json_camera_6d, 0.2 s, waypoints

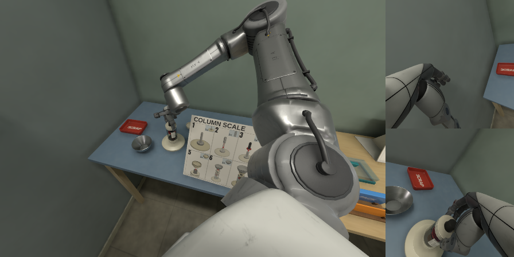R -116 -19 686, 1 72 70, -42 -63 65, 49, tips 13 18 134, 27 83 135, 6 83 135, -11 46 61. L -532 -68 268, 0 72 70, 64 54 -55, 104, tips 9 10 133, 25 -112 135, 6 -113 135, -11 -113 131. Base. Head -39 44. Camera 612, 0 -72 -70
{"right": {"position": [-0.116, -0.019, 0.686], "rotation": [-0.906, 0.298, -0.300, -0.422, -0.630, 0.652], "gripper": 0.049, "thumb": [0.013, 0.018, 0.134], "index": [0.027, 0.083, 0.135], "middle": [0.006, 0.083, 0.135], "ring": [-0.011, 0.046, 0.061]}, "left": {"position": [-0.532, -0.068, 0.268], "rotation": [0.772, -0.442, 0.456, 0.635, 0.538, -0.554], "gripper": 0.104, "thumb": [0.009, 0.010, 0.133], "index": [0.025, -0.112, 0.135], "middle": [0.006, -0.113, 0.135], "ring": [-0.011, -0.113, 0.131]}, "base": [0.000, 0.000, 0.000], "head": [-0.689, 0.768]}

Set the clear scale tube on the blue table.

{"right": {"position": [-0.116, -0.019, 0.683], "rotation": [-0.551, 0.578, -0.602, -0.835, -0.383, 0.396], "gripper": 0.034, "thumb": [0.019, 0.067, 0.116], "index": [0.023, 0.056, 0.129], "middle": [0.006, 0.058, 0.127], "ring": [-0.011, 0.046, 0.061]}, "left": {"position": [-0.533, -0.067, 0.267], "rotation": [0.772, -0.443, 0.456, 0.636, 0.539, -0.553], "gripper": 0.104, "thumb": [0.009, 0.010, 0.133], "index": [0.025, -0.112, 0.135], "middle": [0.006, -0.113, 0.135], "ring": [-0.011, -0.113, 0.131]}, "base": [0.000, 0.000, 0.000], "head": [-0.686, 0.767]}
